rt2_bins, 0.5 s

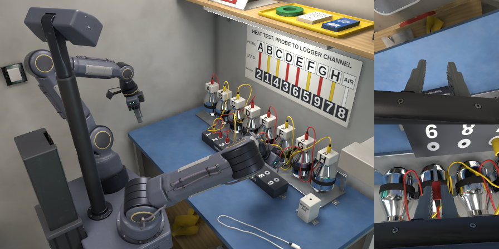R 646 -203 142, 70 -1 -72, 2 100 0, 12. L 287 271 262, 16 -8 -98, 44 90 0, 32. Base. Camera -215 -931 1030, 44 72 -54, 83 -55 -5

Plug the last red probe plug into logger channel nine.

0 126 128 109 126 124 129 255 128 128 128 128 128 128 182 128 128 128
